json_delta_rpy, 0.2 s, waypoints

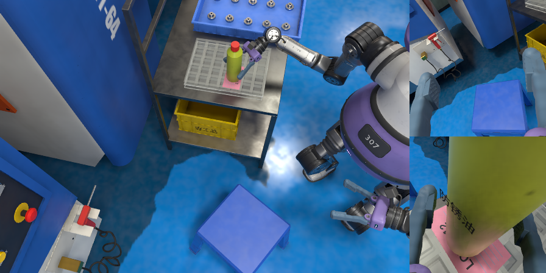R 333 -596 781, 91 -1 -42, -1 -100 0, 92. L 434 101 1000, 47 -83 -28, -88 -45 -16, 100. Camera 884 158 1989, -20 -40 -89, -85 52 -4

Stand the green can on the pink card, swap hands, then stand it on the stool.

{"right": {"position": {"x": 0.0, "y": -0.2, "z": -0.1}, "rotation": {"roll": 0.1, "pitch": 0.1, "yaw": 0.0}, "grip": 0.52}}
